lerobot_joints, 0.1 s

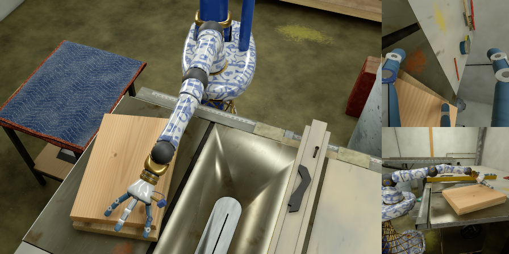R joints 3 77 -36 24 12 21 73, 911 -215 981, 81 -40 -44, -6 -79 61, 142, tips 0 -80 148, 71 41 147, -71 41 147. Torso joints 490. Camera 1386 58 2110, -61 -7 -79, -9 100 -2
{"j1.pos": 3.0, "j2.pos": 76.7, "j3.pos": -36.4, "j4.pos": 24.5, "j5.pos": 12.4, "j6.pos": 21.2, "j7.pos": 72.5, "grip.pos": 100, "thumb_x.pos": 0.0, "thumb_y.pos": -79.6, "thumb_z.pos": 147.6, "index_x.pos": 71.0, "index_y.pos": 41.0, "index_z.pos": 146.7, "middle_x.pos": -71.0, "middle_y.pos": 41.0, "middle_z.pos": 146.7, "t1.pos": 490.1}

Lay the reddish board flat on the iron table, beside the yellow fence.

{"j1.pos": 3.0, "j2.pos": 70.8, "j3.pos": -29.5, "j4.pos": 31.7, "j5.pos": 12.4, "j6.pos": 25.9, "j7.pos": 60.4, "grip.pos": 100, "thumb_x.pos": 0.0, "thumb_y.pos": -84.6, "thumb_z.pos": 145.6, "index_x.pos": 70.5, "index_y.pos": 40.7, "index_z.pos": 146.2, "middle_x.pos": -70.6, "middle_y.pos": 40.7, "middle_z.pos": 146.2, "t1.pos": 489.8}
